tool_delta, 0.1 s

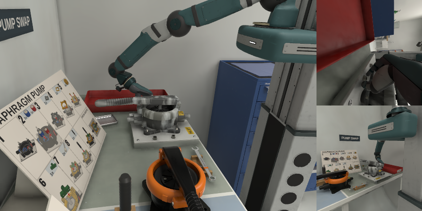R -33 434 948, 21 79 -58, 95 -3 30, 9, tips 14 30 124, 16 64 125, 7 45 63. Base. Camera 478, 2 39 92, 100 -4 0

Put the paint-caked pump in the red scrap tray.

R499500498500500500503t501498500i500501500m500499505 B500500500
